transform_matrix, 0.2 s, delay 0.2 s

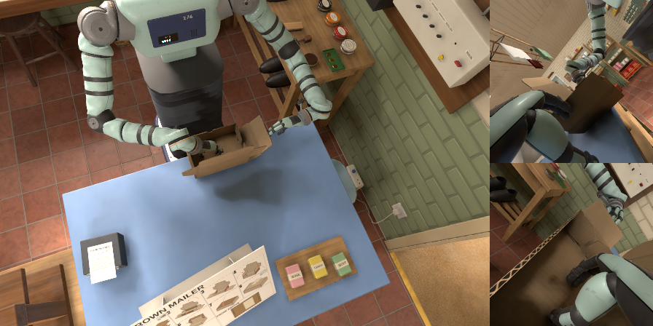R 420 -10 875, 11 0 -99, 9 100 1, 44, tips 13 11 105, 18 67 105, 3 68 105. L 430 254 915, 9 -63 -77, -10 77 -63, 67, tips 13 1 104, 18 -79 106, 4 -78 106. Base. Camera 869 -131 2031, -30 19 -93, 35 93 8
right matrix: -0.990 0.090 0.110 0.420 0.091 0.996 0.000 -0.010 -0.110 0.010 -0.994 0.875; gripper: 0.044; thumb: 0.013 0.011 0.105; index: 0.018 0.067 0.105; middle: 0.003 0.068 0.105
left matrix: -0.991 -0.099 0.085 0.430 -0.130 0.766 -0.629 0.254 -0.003 -0.635 -0.773 0.915; gripper: 0.067; thumb: 0.013 0.001 0.104; index: 0.018 -0.079 0.106; middle: 0.004 -0.078 0.106
base: 0.000 0.000 0.000

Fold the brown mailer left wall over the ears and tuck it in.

right matrix: -0.990 0.087 0.108 0.420 0.087 0.996 -0.001 -0.011 -0.108 0.008 -0.994 0.867; thumb: 0.014 0.013 0.105; index: 0.019 0.070 0.106; middle: 0.003 0.067 0.105
left matrix: -0.994 -0.078 0.072 0.455 -0.106 0.739 -0.665 0.199 -0.002 -0.669 -0.743 0.949; gripper: 0.068; index: 0.018 -0.080 0.106; middle: 0.003 -0.080 0.106
